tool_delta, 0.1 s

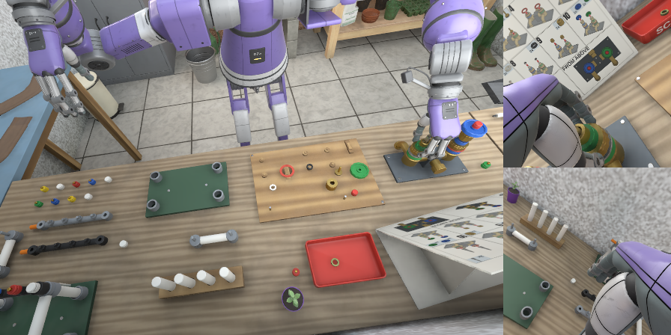R -425 347 442, 0 100 0, 14 0 -99, 96, tips 15 -12 123, 21 106 124, 4 106 125, -13 107 122. L 413 572 397, 0 100 1, -9 -1 100, 35, tips 15 -23 124, 24 -72 125, 6 -73 125, -10 -43 56. Base. Camera 663, -8 85 52, 100 9 0

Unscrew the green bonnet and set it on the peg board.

R500500500 L500499500501500453486t501484496i498509498m500509497r500500500 B500500500
